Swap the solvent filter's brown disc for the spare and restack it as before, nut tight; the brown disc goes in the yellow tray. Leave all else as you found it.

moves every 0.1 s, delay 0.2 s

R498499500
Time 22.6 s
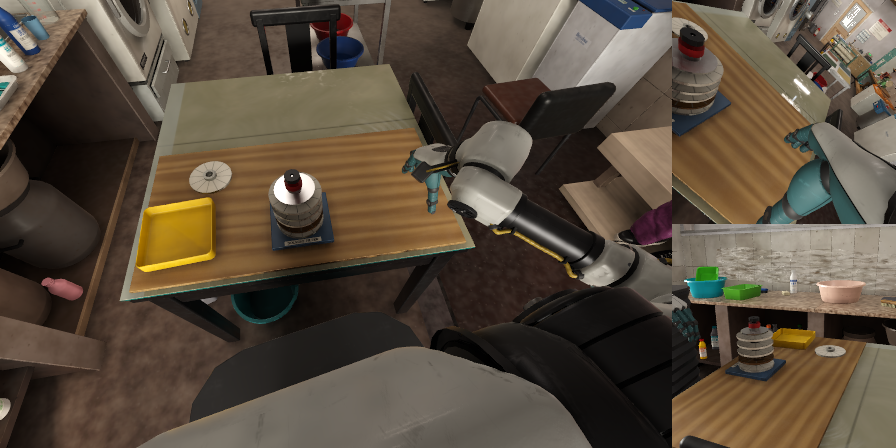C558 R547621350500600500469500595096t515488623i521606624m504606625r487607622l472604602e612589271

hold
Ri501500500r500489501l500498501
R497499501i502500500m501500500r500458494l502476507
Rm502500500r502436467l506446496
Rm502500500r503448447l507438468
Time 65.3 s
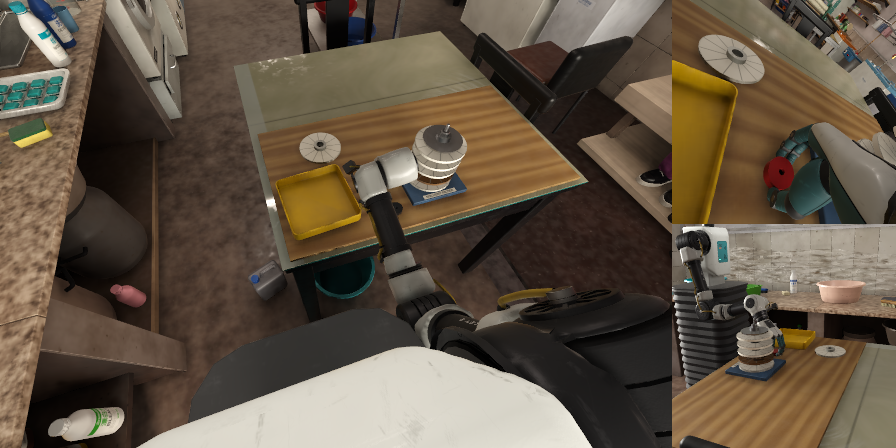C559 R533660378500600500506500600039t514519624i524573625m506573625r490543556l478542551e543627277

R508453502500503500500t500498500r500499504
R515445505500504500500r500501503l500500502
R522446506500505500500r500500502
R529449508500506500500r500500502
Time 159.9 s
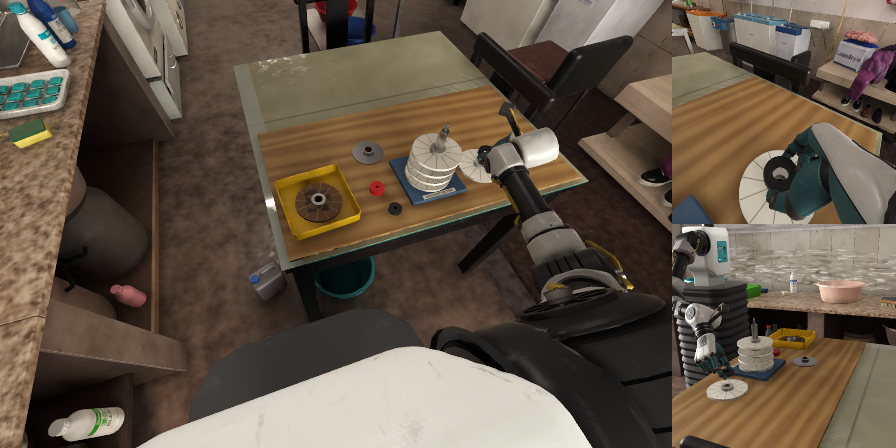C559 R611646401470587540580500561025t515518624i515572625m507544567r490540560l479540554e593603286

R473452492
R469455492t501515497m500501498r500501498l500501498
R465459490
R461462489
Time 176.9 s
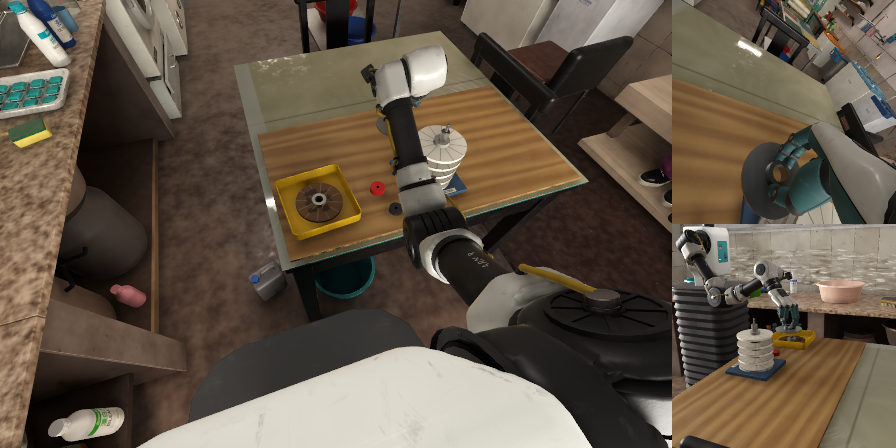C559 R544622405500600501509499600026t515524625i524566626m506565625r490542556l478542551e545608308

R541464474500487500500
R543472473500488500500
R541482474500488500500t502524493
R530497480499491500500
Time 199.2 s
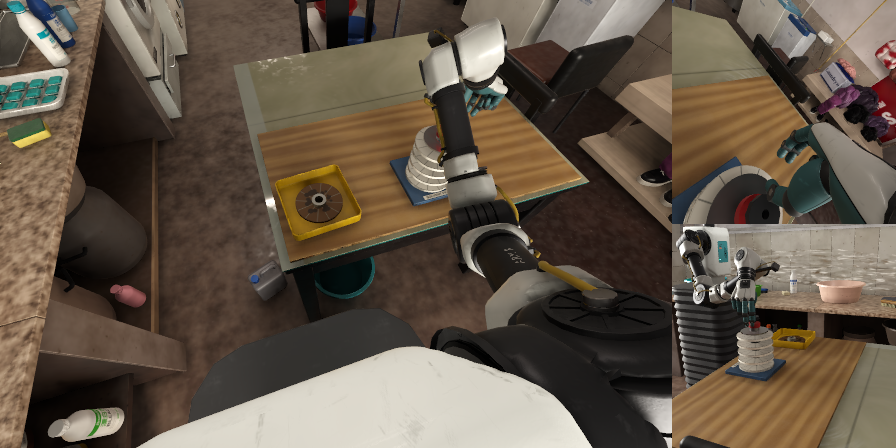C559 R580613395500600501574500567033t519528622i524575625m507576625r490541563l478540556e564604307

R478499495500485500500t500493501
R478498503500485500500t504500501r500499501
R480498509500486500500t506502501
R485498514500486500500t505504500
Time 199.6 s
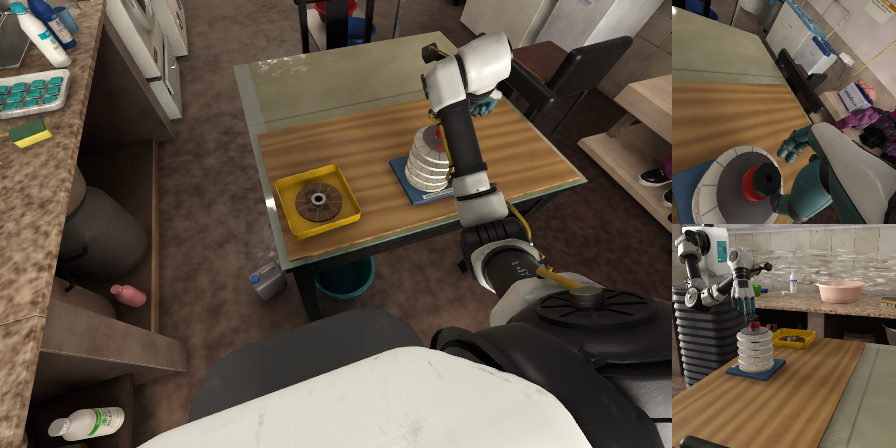C559 R575614391500600501558500581044t509516624i524575625m507576625r490541566l479539559e568608303

R490498518500486500500t507506500
R497498520500486500500t506509500
R504498519501486500500t504511499
R512498513501486500500t500512499
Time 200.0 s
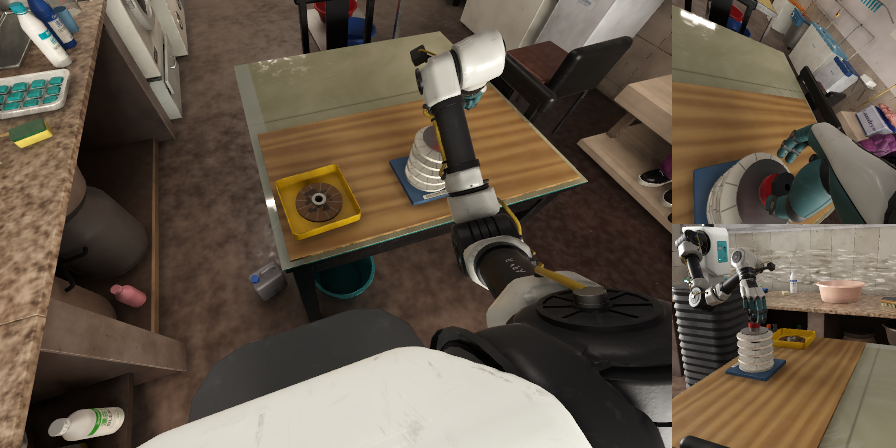C559 R568614396500600500541500591050t514511625i524575625m507576625r490540566l479539559e565607305

R516498506501486500500t497509499
R517498497501486500500t494506499
R515499490500485500500t492500500
R510499483500485500500t491495500
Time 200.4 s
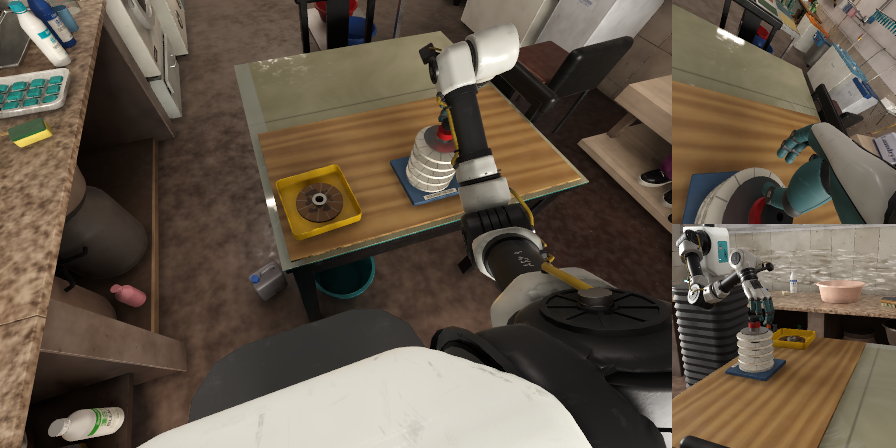C559 R571614402500600500523500597036t523524624i524575625m507576625r490540566l479539559e570603306

R503499480500486500500t492489501
R493500478500486500500t495487502
R485499481500486500500t499487502
R480498487500485500500t503490501
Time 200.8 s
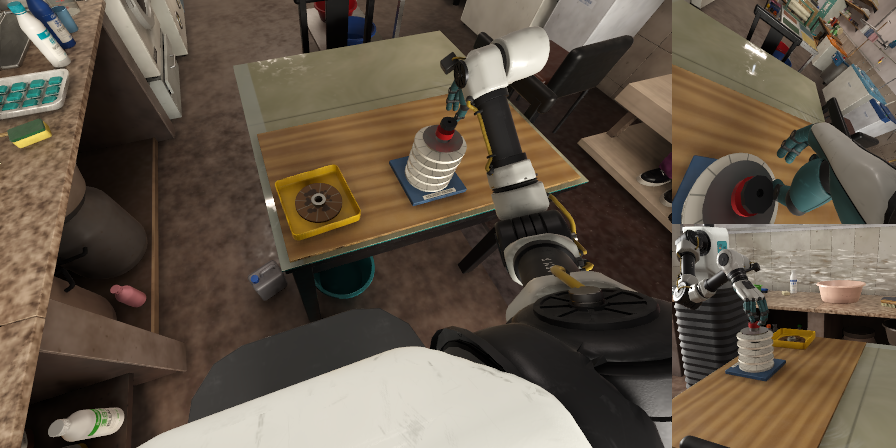C559 R575614397500600500503500600032t512529622i524575625m507576625r490540566l479539559e582601301

R478498494500485500500t505494501
R477499502500486501500t506498500
R480498508500486501500t504501500
R486498513500486500500t504504500
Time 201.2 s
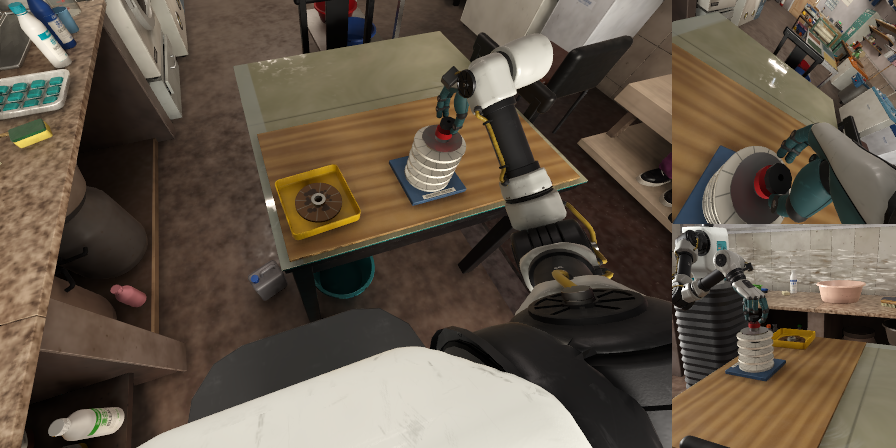C559 R568614392500600500482500598047t511513624i524575625m507576625r490540566l479539559e586601298

R492498516500486500500t502506500
R499498516501486500500t500509500
R507498514501486500500t496511500
R514499509501486499500t493510499
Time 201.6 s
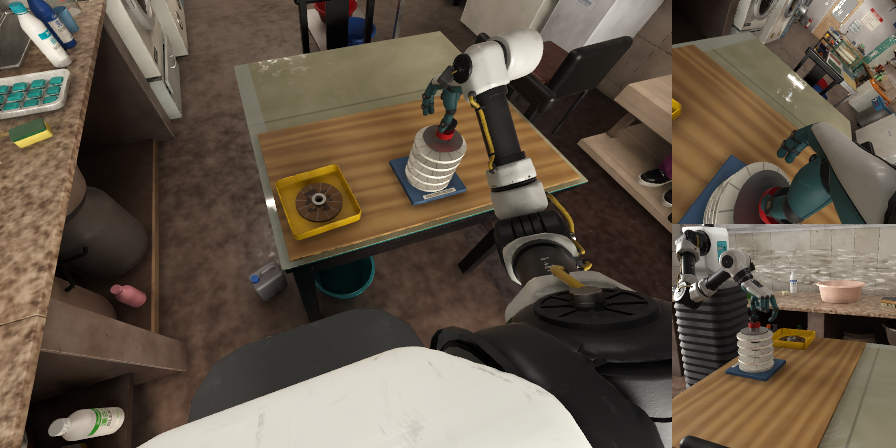C559 R562614397500600500463500593051t520509625i524575625m507576625r490540566l479539559e579600304

R519500502500486499500t490504499
R520500493500486499500t489498500
R517500485500485500500t491492501
R510500479500485500500t495488502
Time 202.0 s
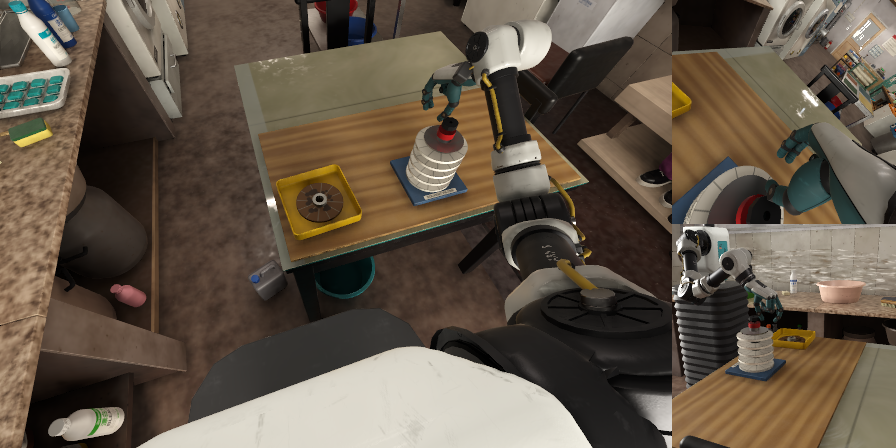C559 R566614401500600501446499584032t520528623i524575625m507576625r490540566l479539559e580596307

R502499476500486500500t499488502
R493498477500486500500t502490501
R486498480500486500500t504494500
R481499486500486500500t506498500
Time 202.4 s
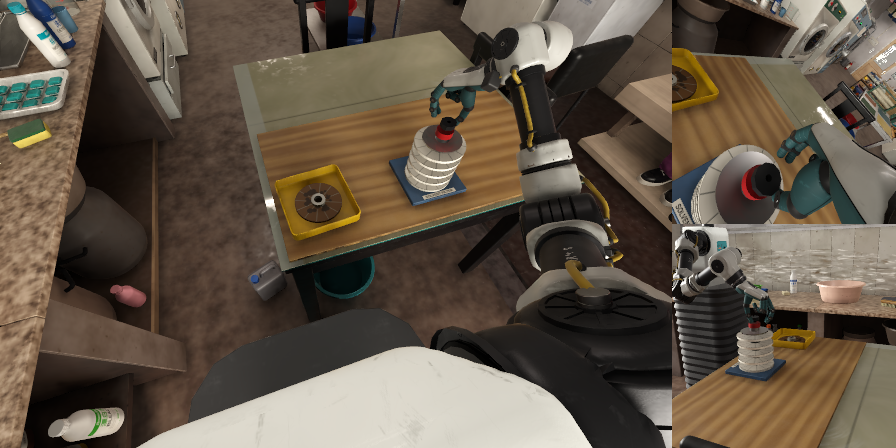C559 R569614395500600501430500572041t509519624i524575625m507576625r490540566l479539559e588593303

R479499493500486500500t506501500
R480499501499486500500t506505500
R482498508499486500500t503507500
R488498513500486500500t500509500
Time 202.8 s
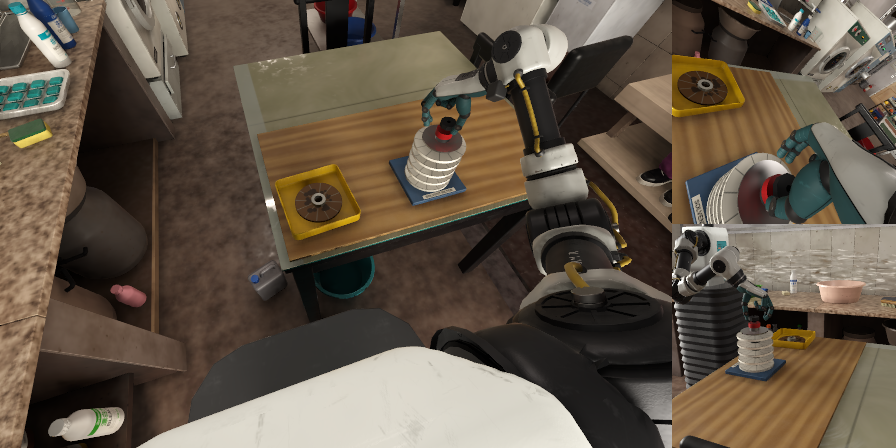C559 R563614389500600501417500556050t514511624i524575625m507576625r490540566l479539559e588593303

R494498515501486500500t496511500
R504498515501486500500t493510499
R512500513500485500500t490503500
R518500506500485500500t489498500
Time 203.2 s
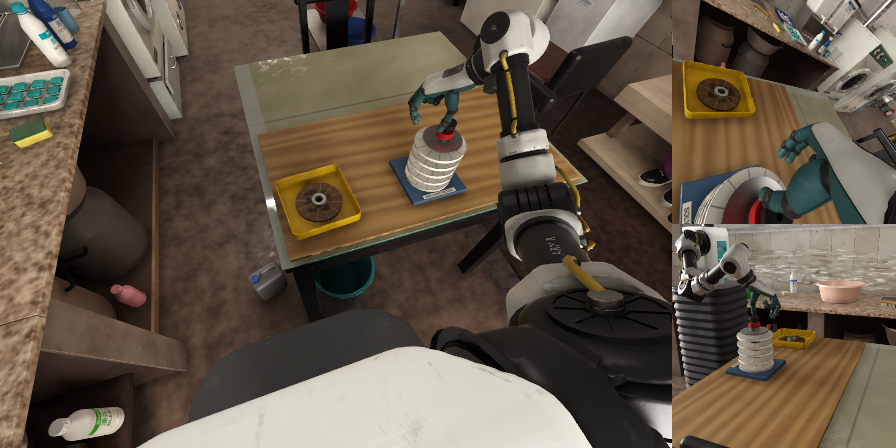C559 R558614393500600500408499539041t525519624i524575625m507576625r490540566l479539559e578592312

R520500498500485499500t491492501
R521499489500486499500t494489501
R519498483500486499500t499488501
R515496481500489500500t501491501
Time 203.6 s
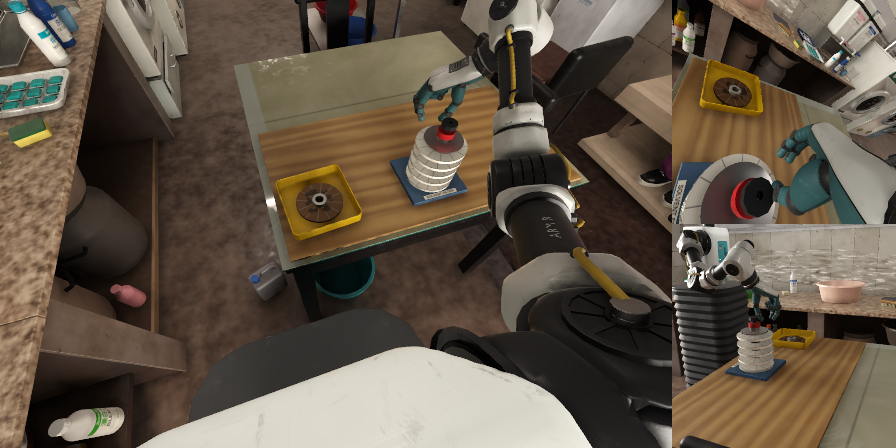C559 R563614396499600501402499520032t511528623i524575625m507576625r490540566l479539559e574584318

R510495484500492500500t503495500
R505495490t504500500
R501497496t504502500
Rt503503500
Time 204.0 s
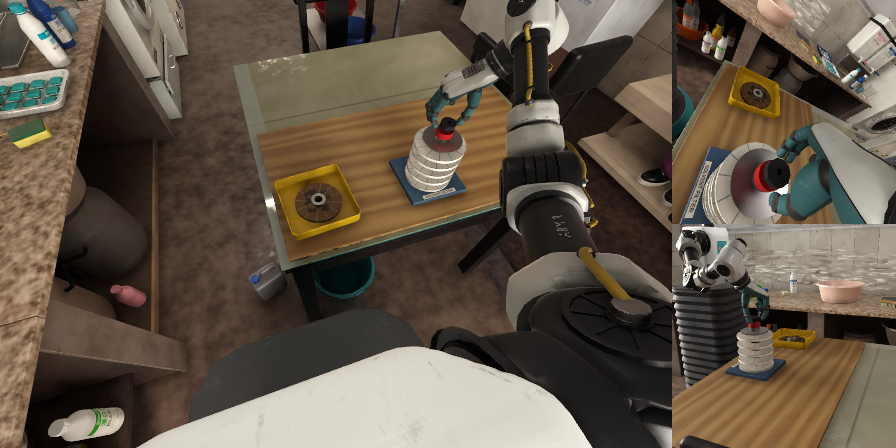C559 R569614391499600501400499505044t510516624i524575625m507576625r490540566l479539559e577583317

hold
R499498498500499500500
hold
hold
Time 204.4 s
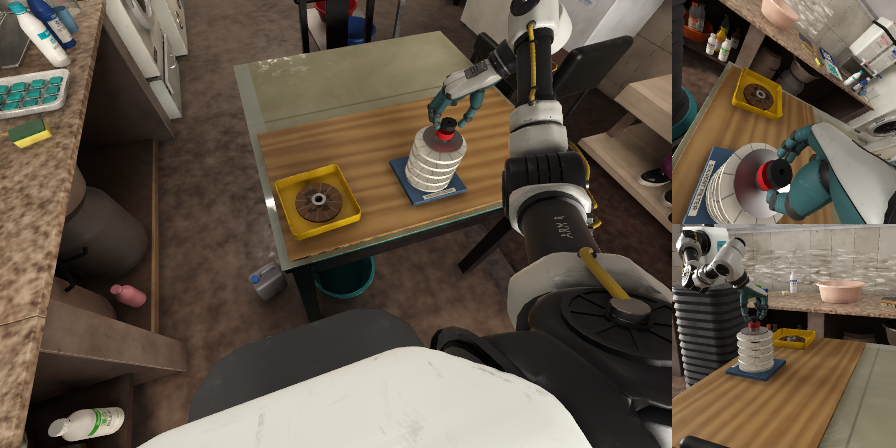C559 R570613390500600501400500503043t515518624i524575625m507576625r490540566l479539559e578583317

hold
R499498498500503500500t500511500i500488500m500488500
R499498498500508499500
R501498498500524499500t500511500i500488500m500487500
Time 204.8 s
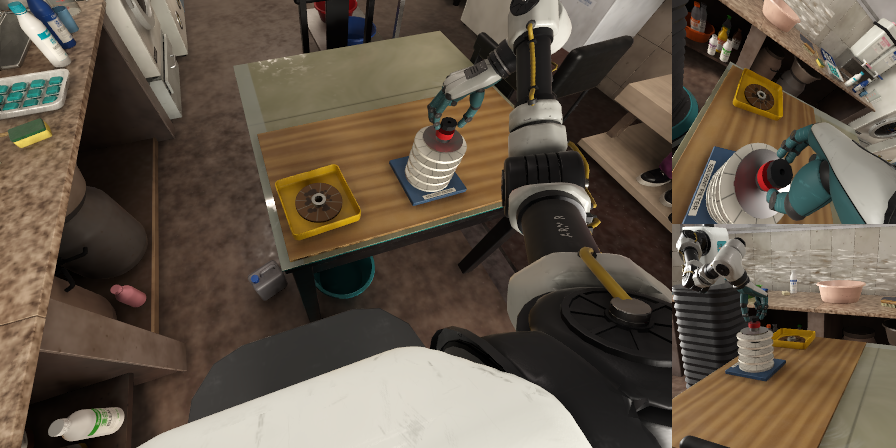C559 R570613390500600500400500502042t515518624i524575625m507575625r490540566l479539559e577583317

R501498498500540499500t501503499i499500499m500500498
R501499498500549500500t502512497i498497498m499497497r500500497l500500498
R500499498500551501500t503519494i498493496m499493495
R499498499501552501500i499490497m499491496l501500497
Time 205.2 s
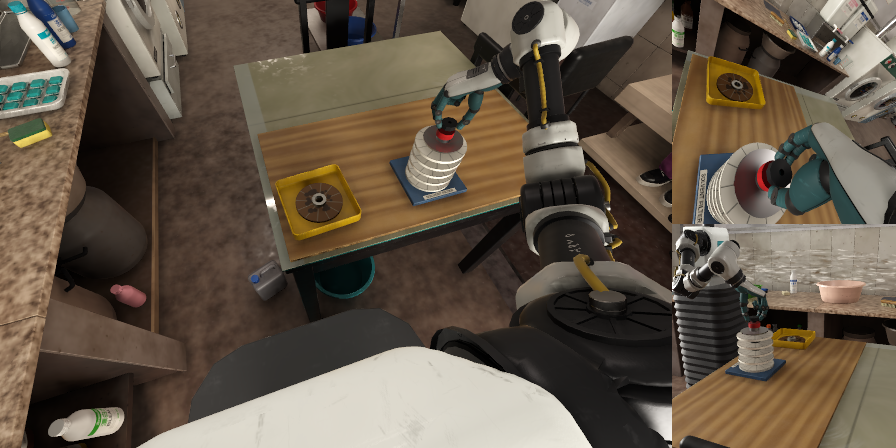C559 R570613390501600500408501540032t514523625i524569626m507569626r490540566l479539559e586588309

R498498499501551500500t503518495i499487497m500488496r500500497
R498497499501552500500l501501498
R498497499500554500500m500489497r500500497l500500498
R499497499500556500500r500500497l500500498
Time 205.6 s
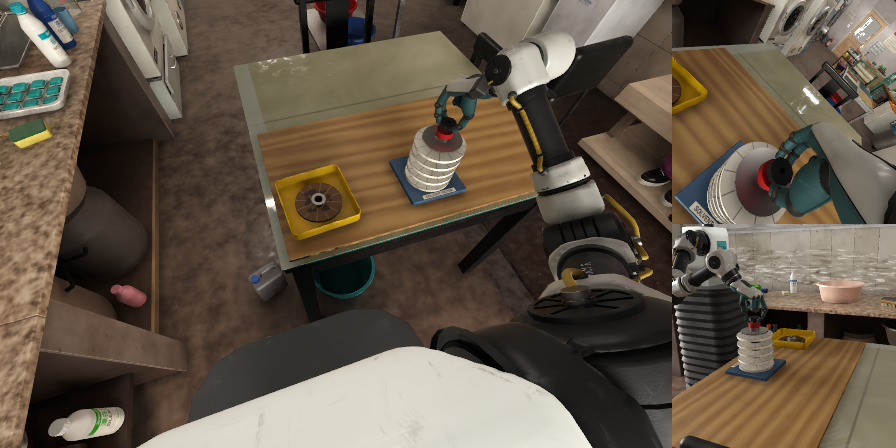C559 R570614390500600500457500590029t515525624i524569625m506569625r490540562l479540556e594594296

R499497499500557500500
R499497499500557499500t502519495i498489497m499491497r500501497l500501498
R499497499500556499500
R499497499499557499500
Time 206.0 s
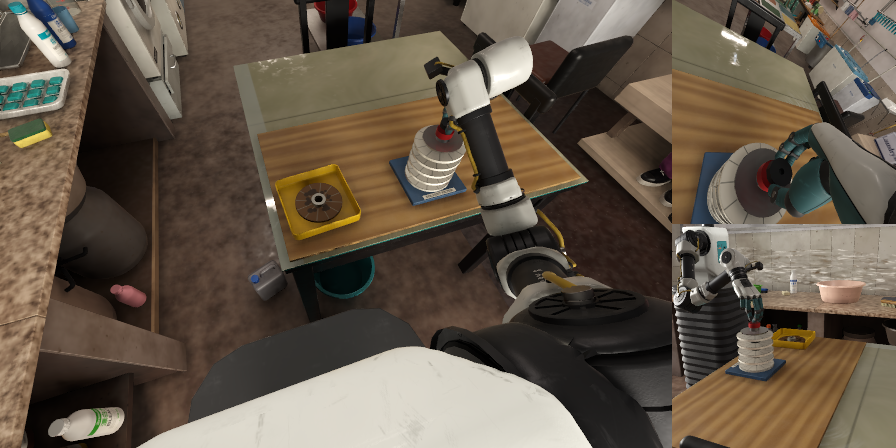C559 R570614390499600500523500597029t515524624i525568625m506568625r490540559l479540554e578606298

R499497499499557499500t502520495r500501498l500501498
R499497499499547499500
R499497499499526499500
R499497498499509499500r500502499
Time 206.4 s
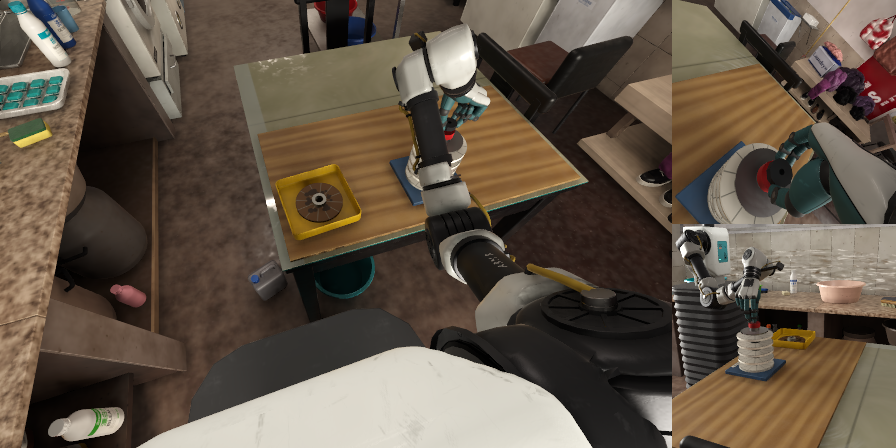C559 R570614390499600501589500545029t515524624i524568625m506567625r490541557l478541552e554607308

hold
Rt503518496i498491498m501493498
R499497499500500500500t502517496
hold
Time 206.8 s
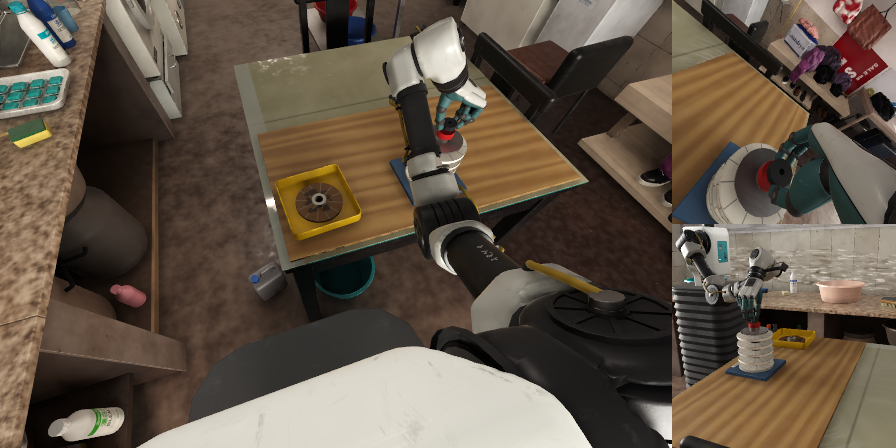C559 R570614389500600500595500532029t515524624i524568625m506568625r490543556l478542551e549604311

R500497499500499500500t501510498i499495499m500496498
R500497499500497500500t500501500i500499500m499499500
R500498499500486500500t500498500i500502500m499502500
R500498499500467500500t500496500i500504500m500504500
R500498498500451500500t500495500i500506500m500507500r500499502l500499501
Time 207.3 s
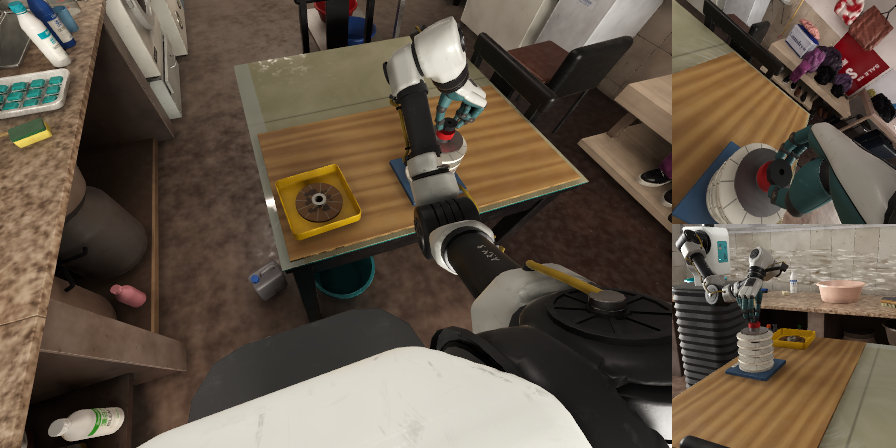C559 R570613390500600500594500533031t515523624i524569626m506568626r490543556l478542551e549604311

R500498498501445500500t500496500r500498504l500499504
R499498498500443500500t500499500m500503500r500497505l500499503
R498498499500443501500r500498506l501499505
R498498499500443501500r500500504
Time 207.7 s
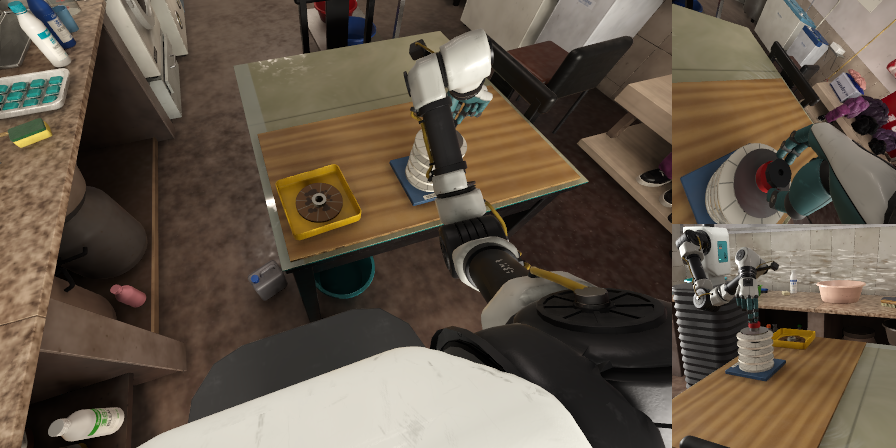C559 R571613390500600500568500573040t515519624i524573626m506573626r490543557l478541551e564609303

R498498498500443501500r500500504l500500503
R498498498500444501500l500500502
R499498499500447502500r500500502l500500502
R499498500500448502500r500500502
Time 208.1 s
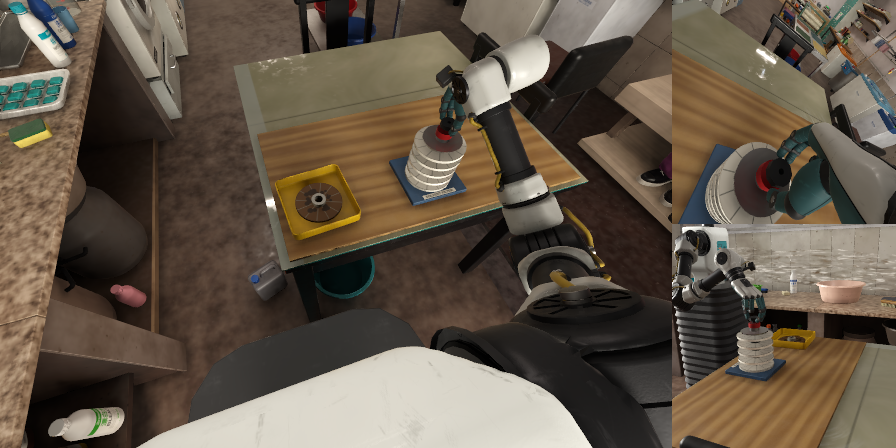C559 R570613390501600500496500600042t515518624i524575626m506575626r490541563l478540557e588600296

R499498500500448501500
R499498499500449501500l501499501
R499498499500450501500
R499498499500451501500
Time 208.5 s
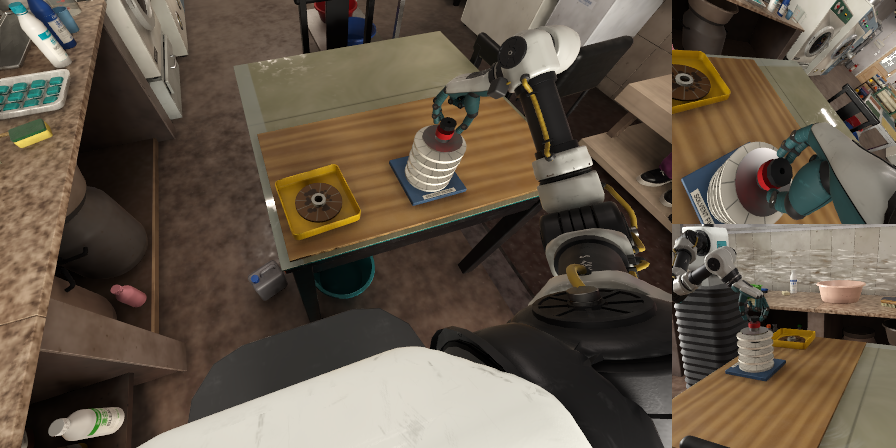C559 R570613390501600500424501565042t515518624i524575626m506575626r490540566l478540559e592591301

R497497498500464500500
R497497498500483500500
R500498497
hold
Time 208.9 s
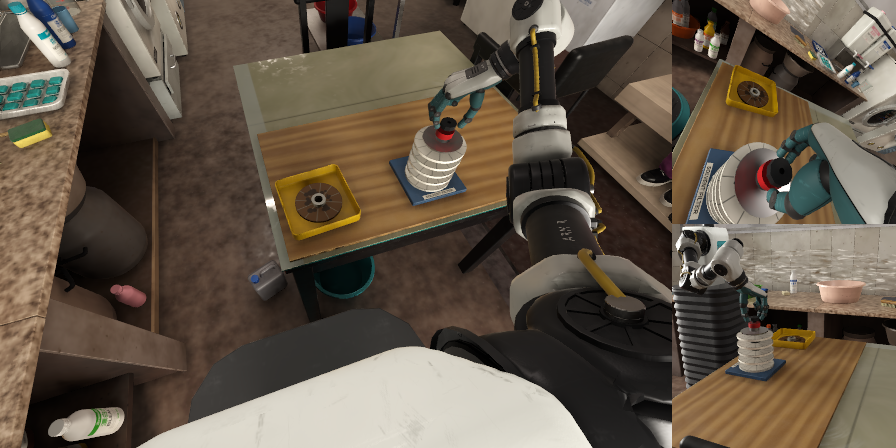C559 R570613390499600500400499507042t515518624i524575626m506575626r490540566l479539560e578583316

R500498498500500499500
hold
hold
R499498498500503500500t500509500i500491500m500491500
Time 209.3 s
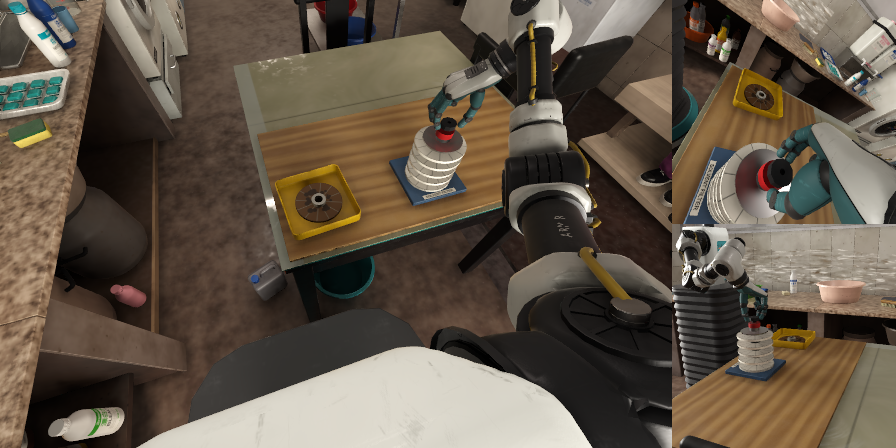C559 R570613390500600500400500503042t515518624i524575626m506575626r490540566l479539560e577583317

R500498498500508500500t500512500i500487500m500487500
R501499498500524500500t500512500i500487500m500487500
R500499498500540499500t501503499i499498499m500498498
R501499497500549500500t502511497i498495498m500496497r500500497l500501498
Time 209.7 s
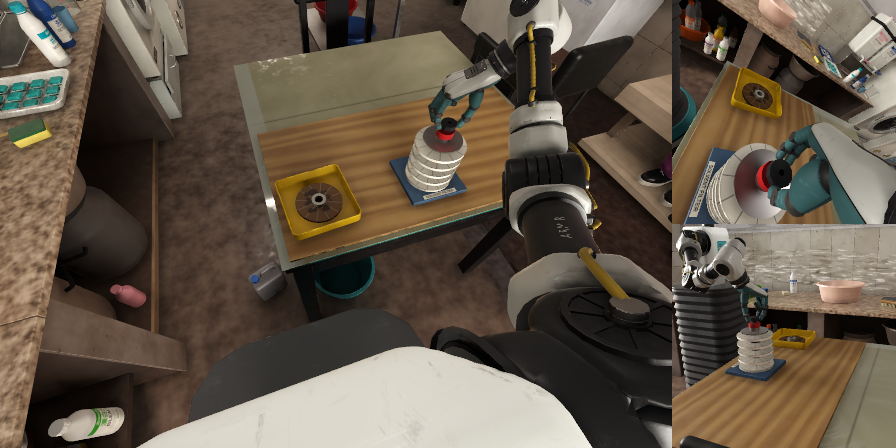C559 R570613390500600500400500507032t514523625i524570626m506570626r490540566l479539560e579584316

R500499498501551500500t504519494i498492496m500492495l500500497
R499499498501552500500t504519495i498489497m500489496r500500497l501500497
R499498498501552500500r500500497l501500497
R498498499501552500500r500500497
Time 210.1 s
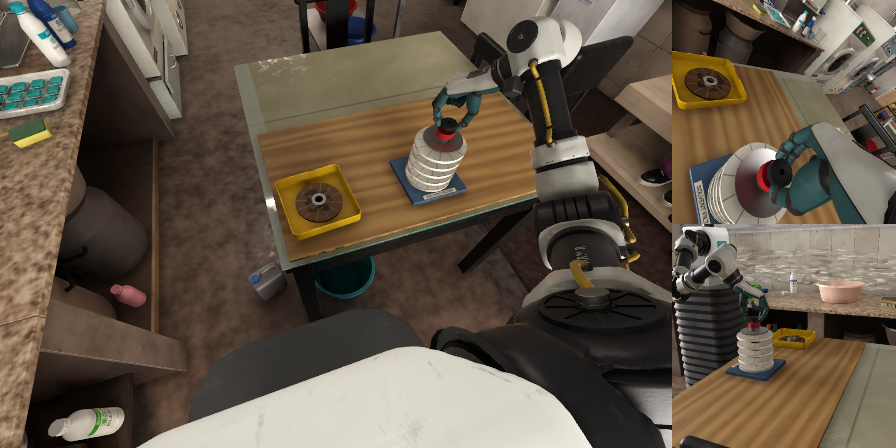C559 R570613390500600499417501556031t514524624i524570626m506570626r490540565l479539559e592591302

R498498499501554500500r500500497l500500498
R499498499500556500500r500500497l500500498
R499498499500557500500
R499498499500557499500r500501497l500501498
